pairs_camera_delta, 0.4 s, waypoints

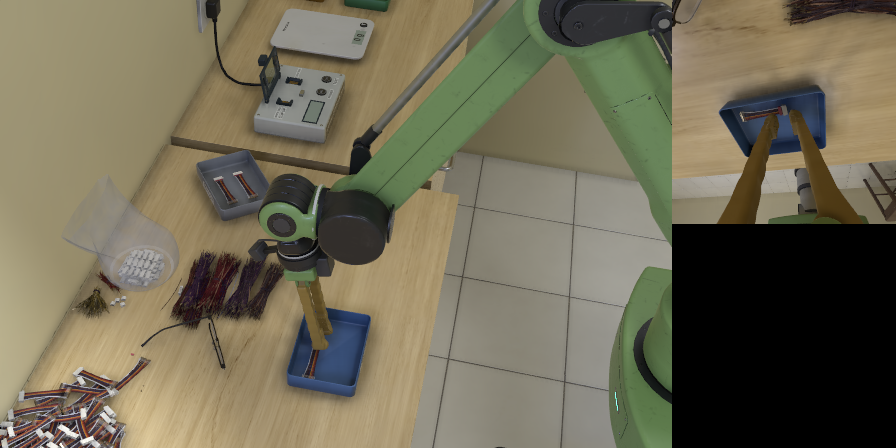R -24 176 1484, 17 78 59, 20 -62 76, 17. Camera 1189, 3 -72 -69

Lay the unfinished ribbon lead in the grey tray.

position x=-1 y=+5 z=+5
